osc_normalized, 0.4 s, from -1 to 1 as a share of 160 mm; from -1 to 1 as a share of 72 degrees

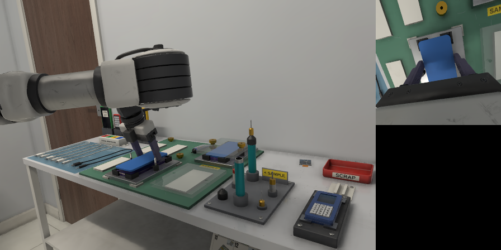R 672 -58 905, 32 -5 -95, -16 -99 0, 74. Base. Camera 11 -576 1169, 86 47 -21, 46 -88 -8

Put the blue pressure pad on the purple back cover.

[-0.001, 0.002, -0.061, 0.000, 0.000, 0.000, -0.17, 0.000, 0.000, 0.000]
